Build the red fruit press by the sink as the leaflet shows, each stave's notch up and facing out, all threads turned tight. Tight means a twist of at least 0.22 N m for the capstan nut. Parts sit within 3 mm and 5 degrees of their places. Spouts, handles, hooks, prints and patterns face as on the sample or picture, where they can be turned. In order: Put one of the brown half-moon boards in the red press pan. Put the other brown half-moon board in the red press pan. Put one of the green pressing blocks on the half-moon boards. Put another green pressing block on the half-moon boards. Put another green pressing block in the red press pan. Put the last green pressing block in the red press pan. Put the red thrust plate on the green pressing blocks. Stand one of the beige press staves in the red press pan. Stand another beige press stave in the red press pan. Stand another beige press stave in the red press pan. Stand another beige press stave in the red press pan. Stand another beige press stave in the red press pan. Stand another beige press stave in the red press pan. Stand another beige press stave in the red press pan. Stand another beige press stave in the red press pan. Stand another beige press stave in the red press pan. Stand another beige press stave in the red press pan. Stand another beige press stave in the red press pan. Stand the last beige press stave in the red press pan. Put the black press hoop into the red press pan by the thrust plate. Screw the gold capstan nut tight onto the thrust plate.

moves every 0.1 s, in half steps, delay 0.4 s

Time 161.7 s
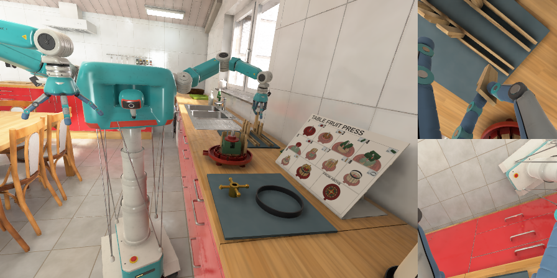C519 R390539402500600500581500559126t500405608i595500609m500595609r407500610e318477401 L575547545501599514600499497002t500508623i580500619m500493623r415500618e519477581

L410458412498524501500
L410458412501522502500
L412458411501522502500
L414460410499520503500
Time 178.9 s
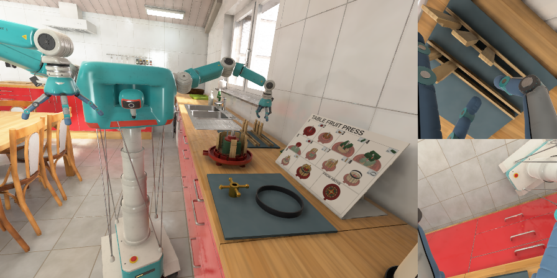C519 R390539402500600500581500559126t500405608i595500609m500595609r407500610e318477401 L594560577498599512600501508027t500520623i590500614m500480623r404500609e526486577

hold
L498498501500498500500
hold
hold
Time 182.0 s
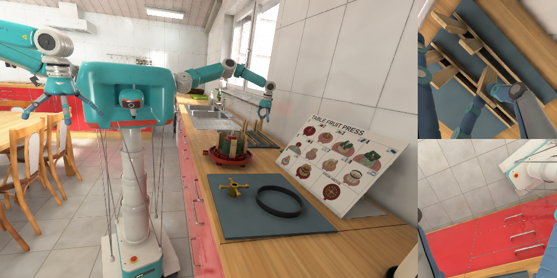C519 R390539402500600500581500559126t500405608i595500609m500595609r407500610e318477401 L594559578498599514599500515002t500507622i588500615m500492622r410500614e527487577

L418464400499504503500r502500501
L420462399499504503500
L420462399500504500500r503500501
L419462398500504500500e512510493
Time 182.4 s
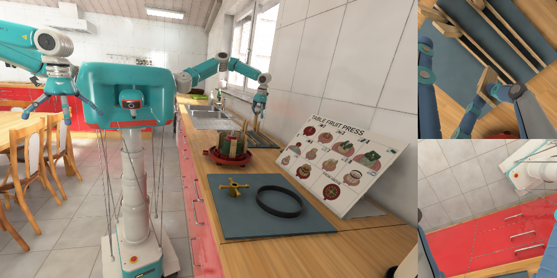C519 R390539402500600500581500559126t500405608i595500609m500595609r407500610e318478401 L577550558499599514599499512002t500507622i582500619m500492622r414500617e517478583

L419464398499504503500i499500500r504500502
L420462399499504503500r505500502
L420462399498504501500
L420462399498504501500i497500501r504500502
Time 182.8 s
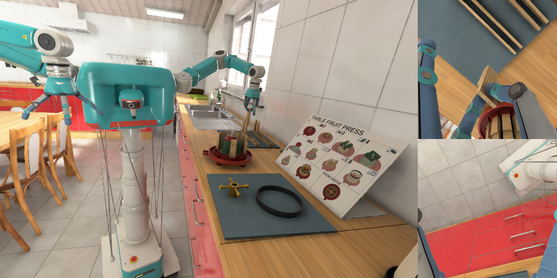C519 R390539402500600500581500559126t500405608i595500609m500595609r407500610e318477401 L560542536500599514600499509002t500507622i580500620m500492622r418500619e515475584

L420462399501504502500
L420462399501504502500
L420464399498504501500e558542385
L421464401e543526380
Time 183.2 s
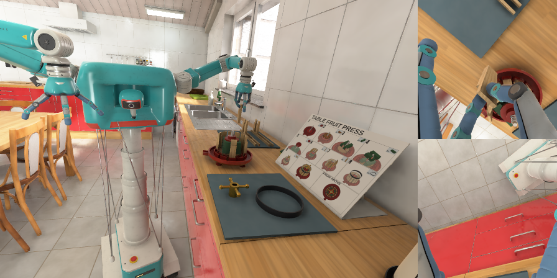C519 R390539402500600500581500559126t500405608i595500609m500595609r407500610e318478401 L543534515500599514600499506002t500507622i579500621m500492622r423500621e522479579

L424470411500502500500e523500385
L443498432e510496413
L462526454500502500500e505500449
L482550479e505514479
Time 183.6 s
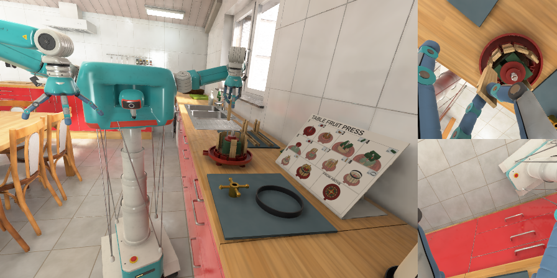C519 R390539401500600500581500559126t500405608i595500609m500595609r407500610e318477401 L526526493500599514600499502002t500507622i576500621m500492622r425500622e535490559

L493560494
L498564501
L499566503
L499566503
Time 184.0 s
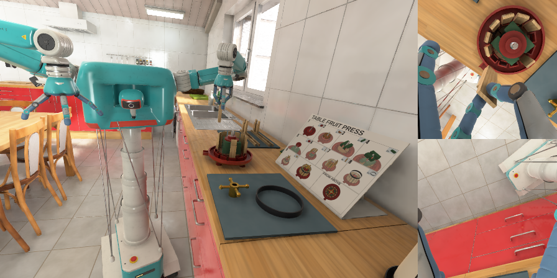C519 R390539401500600500581500559126t500405608i595500609m500595609r407500610e318477401 L515528480501599514600499501002t500507622i576500621m500492622r425500622e539490540

L499566503
L501564502
L501562502
L499556503
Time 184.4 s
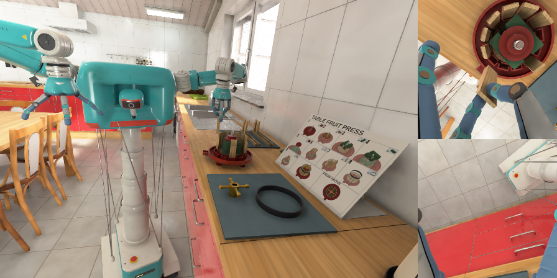C519 R390539401500600500581500559126t500405608i595500609m500595609r407500610e318477401 L514542480500599514600500501002t500507622i576500621m500492622r425500622e540495540

L499542503
L499522503
hold
hold
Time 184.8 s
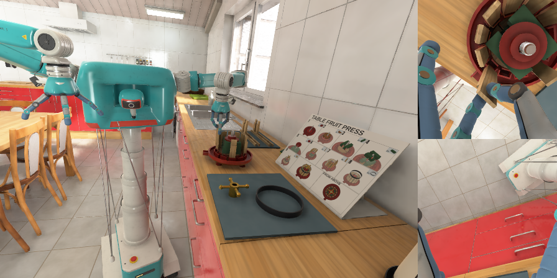C519 R390539401500600500581500559126t500405608i595500609m500595609r407500610e318477401 L514557480500599514600500501002t500507622i576500621m500492622r425500622e541501540

hold
hold
L501498502
L503502501
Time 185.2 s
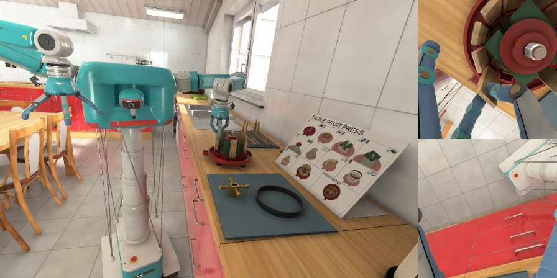C519 R390539401500600500581500559126t500405608i595500609m500595609r407500610e318477401 L514561480500599514600500501002t500507622i576500621m500492622r425500622e541503540

L505506502499500503500
L503508503
L501508502
L498508501
L498508501
L501510502
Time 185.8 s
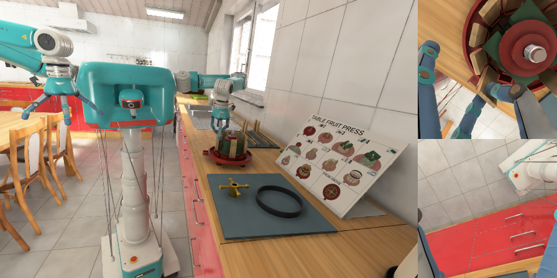C519 R390539401500600500581500559126t500405608i595500609m500595609r407500610e318477401 L515563480499599514600501501002t500507622i576500621m500492622r425500622e541504540

L499510503
L498510501
L498508501
L501508502
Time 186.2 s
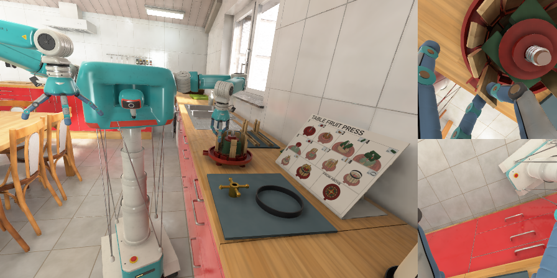C519 R390539401500600500581500559126t500405608i595500609m500595609r407500610e318477401 L515565480499599514600501501002t500507622i576500621m500492622r425500622e541504540

L501508502
L499506503
hold
hold
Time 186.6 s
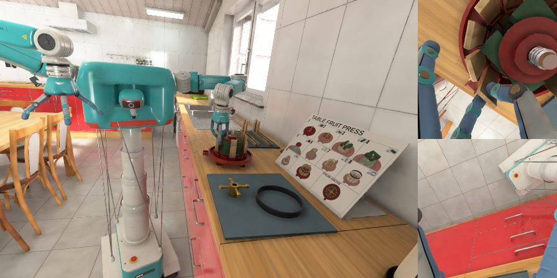C519 R390539401500600500581500559126t500405608i595500609m500595609r407500610e318477401 L515567480499599513600501501002t500507622i576500621m500492622r425500622e541506540

hold
Lt500491495m500513492
L500498500t500498499m500503499
Lt500501500m500499500
Lt500503500m500498500
L499496503t500504500m500497500
L499490503t500507500i504500498m500494500r496500498
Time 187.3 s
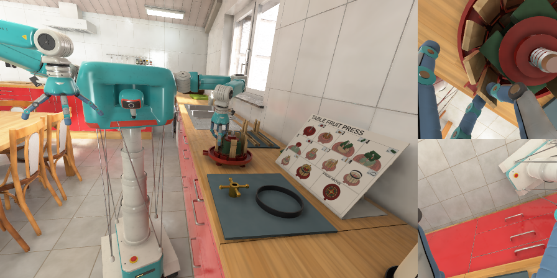C519 R390539402500600500581500559126t500405608i595500609m500595609r407500610e318477401 L515568480499599513600501501002t500507622i576500621m500492622r425500622e541506540

L500470504t500510500i511500494m500491500r488500494
L503450508i512500493r486500492
L511436524t500505501i511500493m500494501r486500491
L524436547500498500500i510500493r490500492
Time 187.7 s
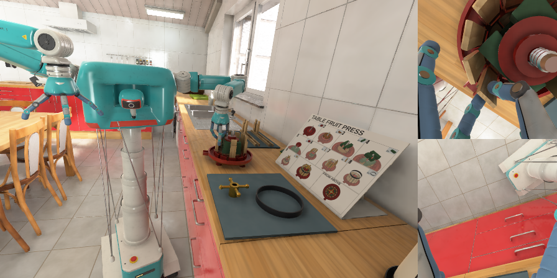C519 R390539401500600500581500559126t500405608i595500609m500595609r407500610e318477401 L515568480499599514600501501008t500510622i576500621m500489622r425500622e541506540

L539456577500496500500r493500494
L551478603i506500496r495500496
L556494616500496500500i504500497
L556500618500496500500
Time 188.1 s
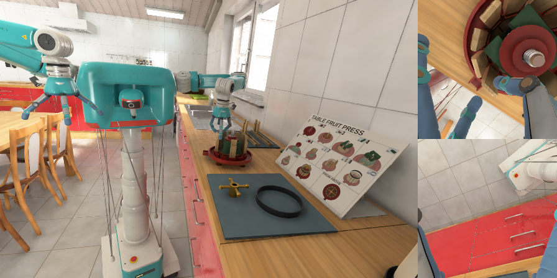C519 R390539401500600500581500559126t500405608i595500609m500595609r407500610e318477401 L516560482499599514600501501025t500520623i587500615m500481623r412500615e540502543

L556504618502496499500
L558504617502496499500e426446576
L561504618500496500500e427454563
L558502617500496500500e433462550
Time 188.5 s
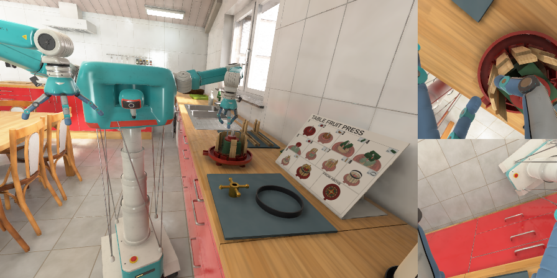C519 R390539402500600500581500559126t500405608i595500609m500595609r407500610e318477401 L526554502499599513600501504028t500521623i595500609m500480623r404500609e533490566

L559504619502496499500e442468539
L558504617502496499500e454478530
L558504617500496500500
L558504617500496500500
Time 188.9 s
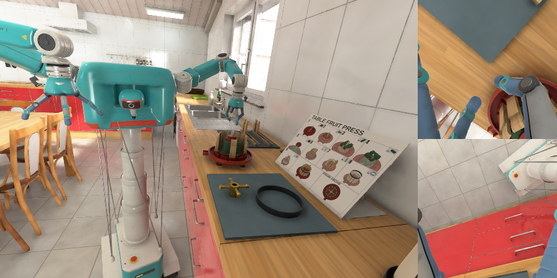C519 R390539402500600500581500559126t500405608i595500609m500595609r407500610e318478401 L539556526498599513600501507028t500521623i596500609m500480623r404500609e517477583

L558504617501496497500
L558504617501496497500
L556504616500496500500
L554506612e514520503
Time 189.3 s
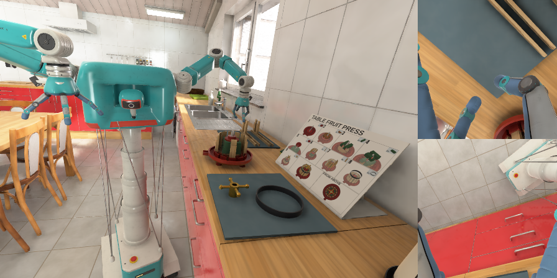C519 R390539401500600500581500559126t500405608i595500609m500595609r407500610e318477401 L552557551498599513599501510028t500521623i596500609m500480623r404500609e507472590

L547518591502498499500e522526501
L532532565
L518540536
L508538516
